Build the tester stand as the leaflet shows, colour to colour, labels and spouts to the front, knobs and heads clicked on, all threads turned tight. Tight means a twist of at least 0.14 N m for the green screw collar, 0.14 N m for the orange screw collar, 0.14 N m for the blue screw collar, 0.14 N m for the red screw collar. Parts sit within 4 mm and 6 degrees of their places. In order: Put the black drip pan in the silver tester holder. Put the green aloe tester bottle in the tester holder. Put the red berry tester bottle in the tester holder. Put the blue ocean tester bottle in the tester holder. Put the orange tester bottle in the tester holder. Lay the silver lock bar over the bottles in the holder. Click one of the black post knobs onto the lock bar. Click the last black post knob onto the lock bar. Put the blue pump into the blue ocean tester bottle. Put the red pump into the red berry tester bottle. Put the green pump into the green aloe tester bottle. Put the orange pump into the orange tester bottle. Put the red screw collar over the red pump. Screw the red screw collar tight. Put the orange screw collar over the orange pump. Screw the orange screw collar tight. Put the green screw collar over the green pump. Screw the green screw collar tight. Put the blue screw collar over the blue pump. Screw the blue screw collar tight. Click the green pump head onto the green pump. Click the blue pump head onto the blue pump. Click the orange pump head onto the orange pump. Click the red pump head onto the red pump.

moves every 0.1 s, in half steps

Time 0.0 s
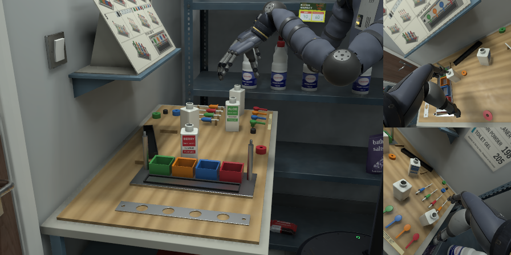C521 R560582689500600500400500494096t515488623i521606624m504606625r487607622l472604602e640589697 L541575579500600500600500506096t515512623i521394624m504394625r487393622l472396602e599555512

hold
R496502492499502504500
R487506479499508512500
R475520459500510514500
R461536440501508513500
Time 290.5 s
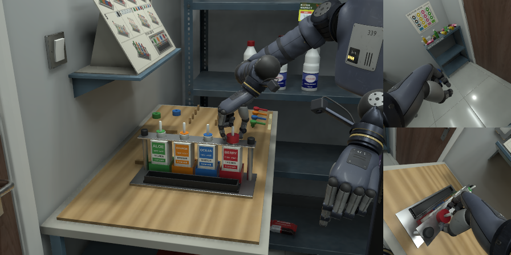C521 R531609533499600501402500482020t517521624i515567625m507545569r490542562l479541556e553582615 L561598406475597497544514589000t515463624i517443626m506456574r490460566l479461560e658537400

Rt501497500i499504500
Rt500496500i499505500
Rt496497500i504503500
Rt488500500i511500500
Rt481505500i517495500
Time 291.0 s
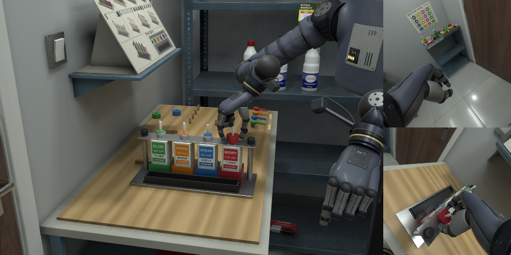C521 R531609532500600501402500482026t513517625i519572626m507545569r490542562l479541556e553582615 L561598406475597497544514589000t515463624i517443626m506456574r490460566l479461560e658537401

Rt482508500i516493500
Rt491510500i509491500
Rt502512499i499488498
Rt510515499i493485497
Rt513511499i492488496
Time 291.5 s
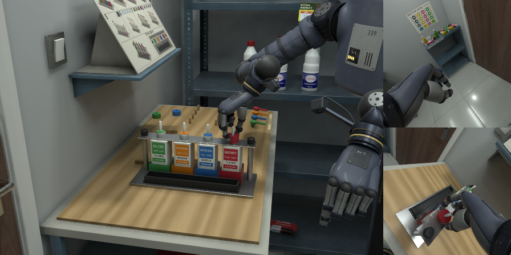C521 R531609532500600501402500482011t499528624i533562625m507545569r490542562l479541556e553582615 L561598406475597497544514589000t515463624i517443626m506456574r490460566l479461560e658537401

hold
Rt512509499i492489496
Rt513510498i492489496
Rt514511498i491489496
Rt514512497i491489495
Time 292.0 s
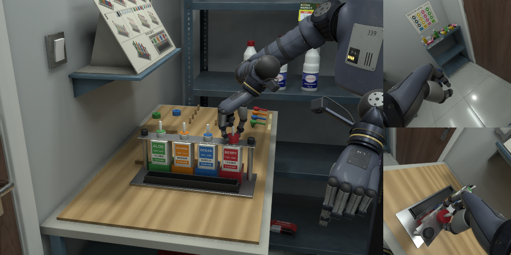C521 R531609532499600501402500482016t504524625i527565626m507545569r490542562l479541556e553582615 L561598406475597497544514589000t515463624i517443626m506456574r490460566l479461560e658537400

Rt514513497i491488496
Rt513515496i493487496
Rt512516496i495486496
Rt507500500i496501500
Rt506498500i497503500
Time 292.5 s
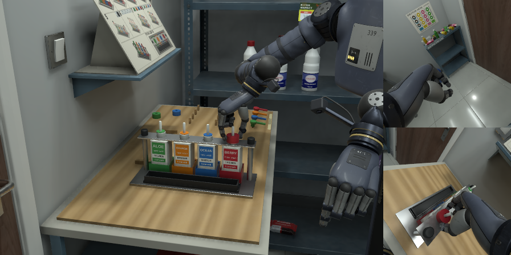C521 R531609533499600501402500481020t513521624i515568626m507545569r490542562l479541556e553582615 L561598406475597497544514589000t515463624i517443626m506456574r490460566l479461560e658537400

Rt506496500i499505500
Rt502497500i501504500
Rt492499500i508502500
Rt483503500i515497500
Rt481507500i518493500
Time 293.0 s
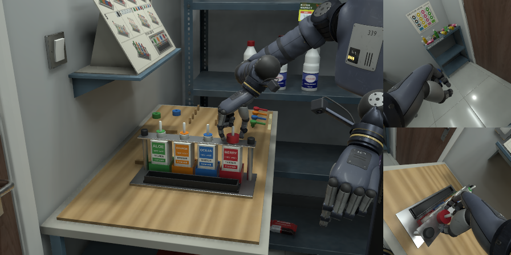C521 R531609532500600501402500482026t509518625i522572626m507545569r490542562l479541556e553582615 L561598406475597497544514589000t515463624i517443626m506456574r490460566l479461560e658537401

Rt487509499i512491499
Rt498511500i503490499
Rt507514499i495487497
Rt511515499i492486497
Rt512510500i493489497
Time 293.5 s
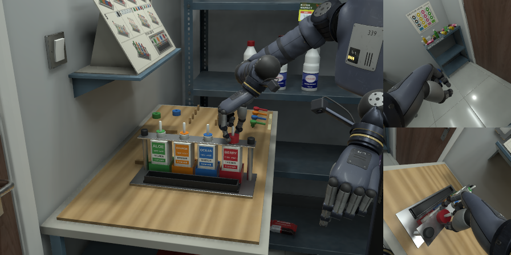C521 R531609532500600501402500482010t499528624i533562625m507545569r490542562l479541556e553582615 L561598406475597497544514589000t515463624i517443626m506456574r490460566l479461560e658537401

Rt512509499i493489496
Rt513509499i492489496
Rt513509498i491490496
Rt515510498i491490496
Rt516511498i491490496
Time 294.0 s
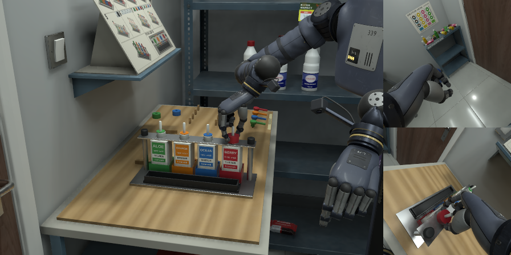C521 R531609532499600501402500481014t501525624i527564626m507545569r490542562l479541556e553582615 L561598406475597497544514589000t515463624i517443626m506456574r490460566l479461560e658537401

Rt516512498i492489496
Rt517513498i493488496
Rt515513497i495488496
Rt511511498i498490497
Rt509502500i499499499
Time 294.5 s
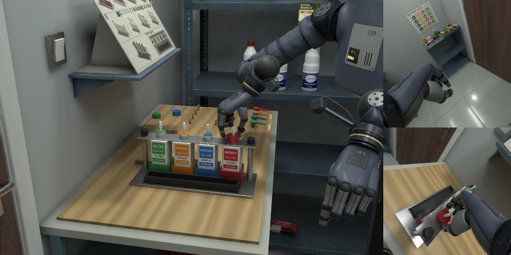C521 R531609533499600501402500481018t506523624i518566625m507545569r490542562l479541556e553582615 L561598406475597497544514589000t515463624i517443626m506456574r490460566l479461560e658537400

Rt508495501i500506500
Rt508494501i499506500
hold
Rt503498500i498502500
Rt502499500
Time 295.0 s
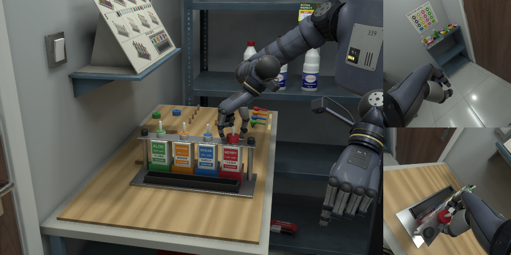C521 R531609532499600501402500482026t514517625i517572625m507545569r490542562l479541556e553582615 L561598406475597497544514589000t515463624i517443626m506456574r490460566l479461560e658537401

Rt499500500i501500500
Rt499501500i500501500m500500502r500499501l500499501
Rt500502500i499502500m500499504r500500502l500498503
Ri498502500m500499504r500500502
R500500500500496500500t501500500i498503500m500499503r500500502l500499503
R500500500500484500500t501499500
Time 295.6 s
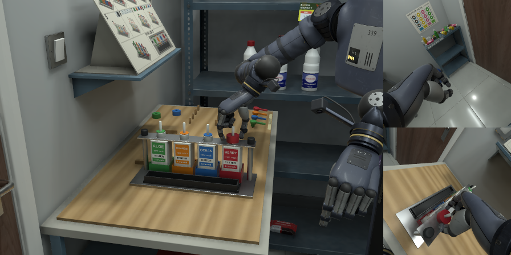C521 R531609532500600501402500481026t514518625i515574625m507544574r490541564l478539559e553582615 L561598406475597497544514589000t515463624i517443626m506456574r490460566l479461560e658537401

R500500500500472500500r500499501
R500500500500462500500i500501500r500499501l501500500
R500500500500454500500
R502500501500452500500e502468544
R503498499498454499500r500500501
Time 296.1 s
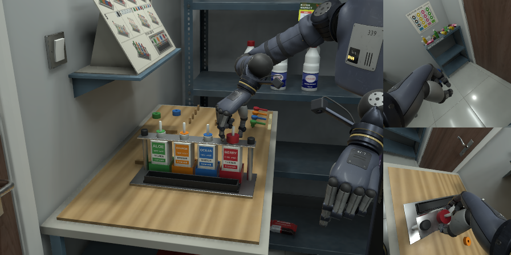C521 R531609532499600501415500447028t515517625i515576625m507543574r490540565l479539560e553576625 L561598406475597497544514589000t515463624i517443626m506456574r490460566l479461560e658537401

R501498498498460499500
R500500500499472502500
R500500500499486502500
R500500500498496499500
hold
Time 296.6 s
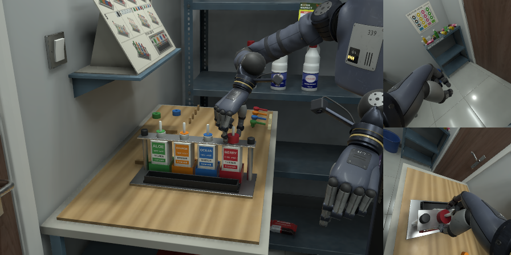C521 R531609532499600500429499429028t515517625i515576625m507543574r490540566l479539560e554572629 L561598406475597497544514589000t515463624i517443626m506456574r490460566l479461560e658537400

hold
Rt500506500i500495500
hold
Ri500495500
Rt500499500i500495500
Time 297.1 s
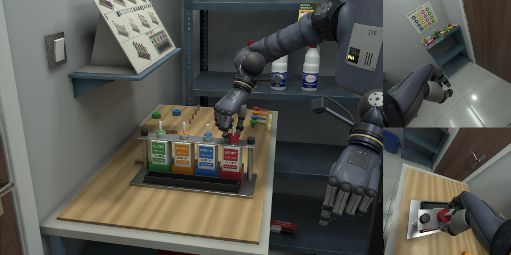C521 R532609532499600500429499429021t515521625i515572626m507543574r490540566l479539560e554572630 L561598406475597497544514589000t515463624i517443626m506456574r490460566l479461560e658537400

Ri500495500
Rt500502500i500498500
Rt501513498i501492498m500500499r500500499l500500499
Rt502522495i503484495m500500497r500500497l500500497
Rt502526493i503478493
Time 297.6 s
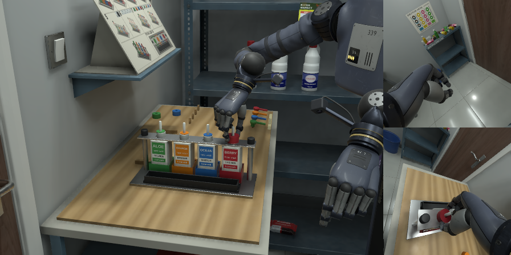C521 R532609532499600500429499429019t515523625i516569625m507543572r490540564l479539558e554572630 L561598406475597497544514589000t515463624i517443626m506456574r490460566l479461560e658537400

Rt502524493m500500497r500500497
Ri503477493m500500497r500500497l501501498
Rm500500497l501501498
R499498502500504500500m500500497r500500497l501501498
R499500502500516500500m500500497r500500497l500500498
R500500500500528500500
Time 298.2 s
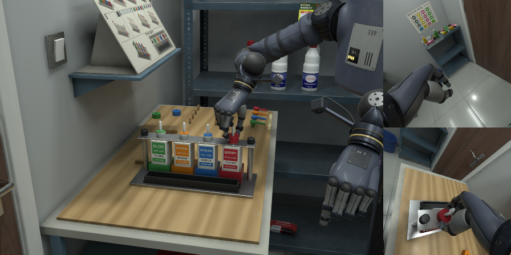C521 R531609532499600500426499433018t515523624i516569625m507544567r490540560l479540554e554573629 L561598406475597497544514589000t515463624i517443626m506456574r490460566l479461560e658537400

R500500500502536501500m500500497r500501497l500500498
R498500499502538501500
R499500502501538498500t508524494m500501497l500501498
R498498503501540498500
R498500503500538500500t512525494i501479493r500501499
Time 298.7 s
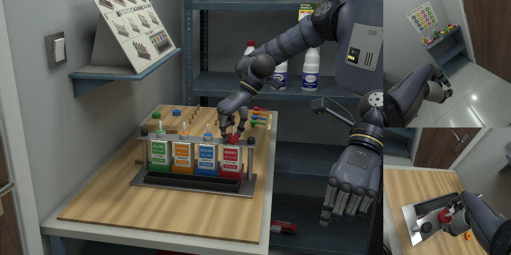C521 R531609532499600501407500463018t509523624i517567625m507544563r490541557l478541552e553579621 L561598406475597497544514589000t515463624i517443626m506456574r490460566l479461560e658537400

R500500500500532500500e492510468
R501498498502524501500t513525493r499501499l500501499
R501498498502516501500
Rt515525493r499501499
R501498498500504500500
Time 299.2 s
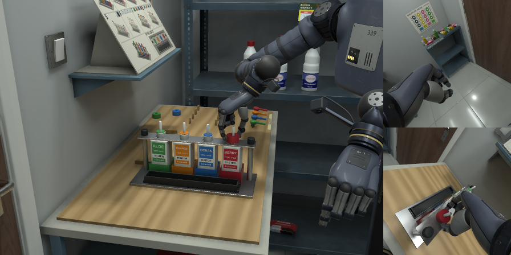C521 R531609533499600501402499481018t508523624i517567625m507545563r490542556l478542551e553581616 L561598406475597497544514589000t515463624i517443626m506456574r490460566l479461560e658537400

Rt517525493r500501500
hold
Rt512517496i500487496
Rt503504499i500497499
R499496497t500499500i500501500
Rt500498500i500502500
R501486498t501497500i501503500
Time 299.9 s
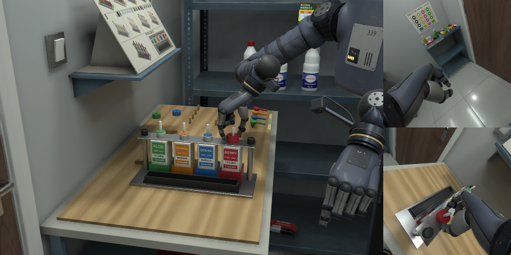C521 R531609533499600501402499482021t507521624i517569625m507545563r490543556l478542551e552581615 L561598406475597497544514589000t515463624i517443626m506456574r490460566l479461560e658537400

R501460498t502495500i500505500m500500501r500499501l500500501
R498442506501496498500t505487500i499514500m500499505r500498504l500498504
R492444523501484498500t505488500i498514500m500500506r500499504l500499503
R482458545500474500500t505492500m500500506r500499507l501499504
R471486572500468500500i499504500m499500506r500499505
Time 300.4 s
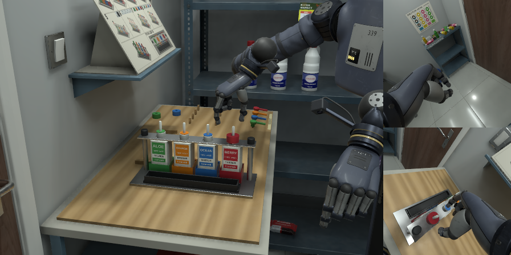C521 R529596537499600501404499471041t513508624i516584625m507544569r490541560l478541554e550575621 L561598405475597497544514589000t515463624i517443626m506456574r490460566l479461560e658537401

R463514588498466499500m499499505r500499505l501498504
R457532587498466499500r500500502
R449546577498466499500m500500502r500500502l501499503
R443558563500468500500l500500502
R442566555500468500500
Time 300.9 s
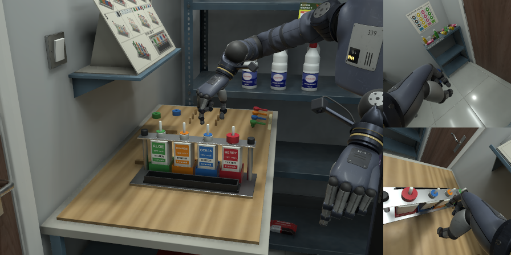C521 R516606559500600501418500442041t514508624i516585625m506543574r490540566l479539559e565563648 L561598406475597497544514589000t515463624i517443626m506456574r490460566l479461560e658537401

R443570556498468499500l500500501
R448568564498468499500
R456566569499468502500
R462564571499468502500
R468562565500468500500
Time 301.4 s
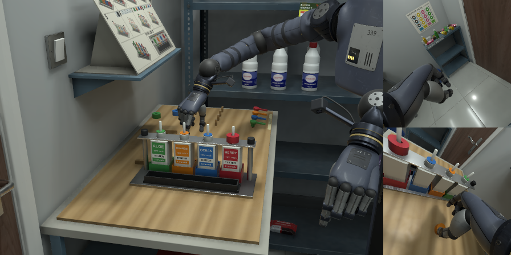C521 R503624576500600500440500420042t514508624i516585625m506544574r490540566l479539560e569560653 L561598406475597497544514589000t515463624i517443626m506456574r490460566l479461560e658537401

R474556553500472500500
R486546529499480502500e494510491
R495532511499488502500
R499516504502494501500
hold
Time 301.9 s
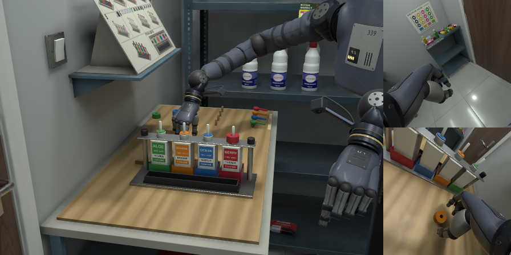C521 R499635584500600500453500411042t514508624i516585625m506544574r490540566l479539560e568562652 L561598406475597497544514589000t515463624i517443626m506456574r490460566l479461560e658537400

hold
hold
hold
R501514498t500506501i499495500
R501528498
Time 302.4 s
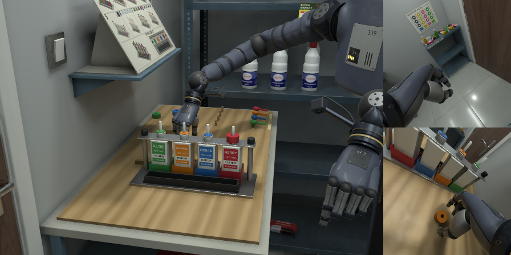C521 R499637584500600500454500411038t515510624i515583626m506544574r490540566l479539560e568563651 L561598406475597497544514589000t515463624i517443626m506456574r490460566l479461560e658537400

R501530498
R500524500t500503500i500495500
R500516500i500495500
R500508500t500502500i500495500
Rt500503500i500494500
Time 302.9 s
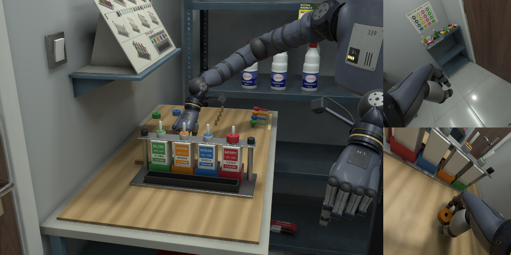C521 R499642584500600500454500411030t514515625i515576626m506544574r490540566l479539560e568566650 L561598406475597497544514589000t515463624i517443626m506456574r490460566l479461560e658537400

Rt500504500i500494500
Rt500505500i500494500
Rt500505500i500494500
Rt500505500i500494500
Rt500506500i500496500
Rt501505499i501494499
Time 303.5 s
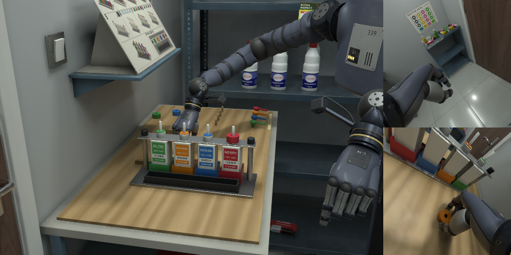C521 R499642584500600500454500411021t515520625i515569626m506544574r490540566l479539560e568566650 L561598406475597497544514589000t515463624i517443626m506456574r490460566l479461560e658537400

Rt501511498i501489497m500500497r500500497l500500498
Rt501515496i502484495l501500497
Rm500500497r500500497
R501496498t501517496i502484496m500500497r500500497l501501497
R499472490500496500500i502485496m500500497r500500497
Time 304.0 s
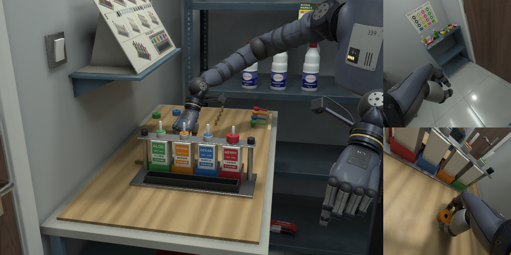C521 R499641583500600500454500411020t515521624i515567625m506544570r490540562l479539556e568566650 L561598406475597497544514589000t515463624i517443626m506456574r490460566l479461560e658537400

R496446478500494500500m500500497l501500498
R492428458500492500500m500500497r500500497l500500498
R493420442501488498500
R494414436501488498500m500500497r500501497l500500498
R496414437500490500500
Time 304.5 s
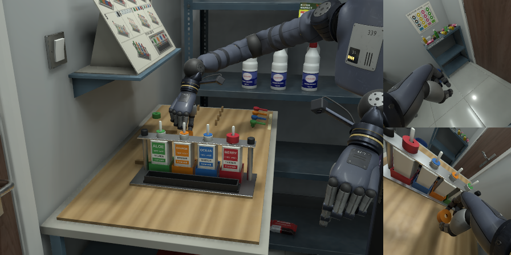C521 R498620570500600501462501407019t515521624i515568625m506544566r490541558l479540553e563562647 L561598406475597497544514589000t515463624i517443626m506456574r490460566l479461560e658537400

R499412440498492499500m500500497r500501498l500501498
R504412440498492499500
R501414438500492500500e462482467
R498418434500490500500m500501499r500501499l500501499e457480459
R493424431500490500500
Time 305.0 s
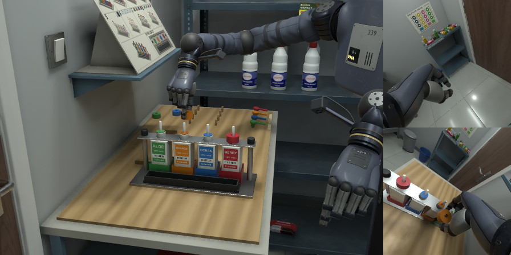C521 R498596552500600500471500404020t515521624i515567625m506544563r490542556l478541551e553558638 L561598406475597497544514589000t515463624i517443626m506456574r490460566l479461560e658537400

R492434432501490498500
R493458445500490500500
R495482461498492499500
R496496481
hold
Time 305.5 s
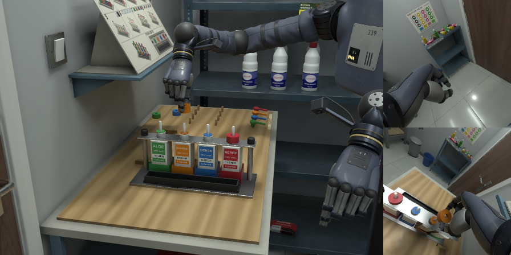C521 R496589541501600500477500403020t515521624i515568625m506545563r490542556l478541551e545557627 L561598406475597497544514589000t515463624i517443626m506456574r490460566l479461560e658537400

hold
R502500501
hold
hold
hold
R498502499501500503500
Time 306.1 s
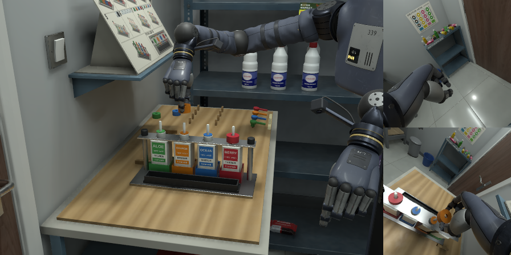C521 R496589541501600500477500403020t515521624i515568625m506545563r490542556l478541551e545557627 L561598406475597497544514589000t515463624i517443626m506456574r490460566l479461560e658537400

R498506496
R501518496
R501528498
R500532500
R499532502
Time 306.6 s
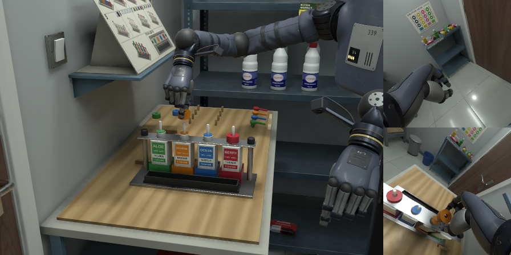C521 R496594541500600500477500403020t515521624i515567625m506545563r490542556l478541551e546559627 L561598406475597497544514589000t515463624i517443626m506456574r490460566l479461560e658537400

R499528502
R500522500
R500518500
R502520501
R502520501
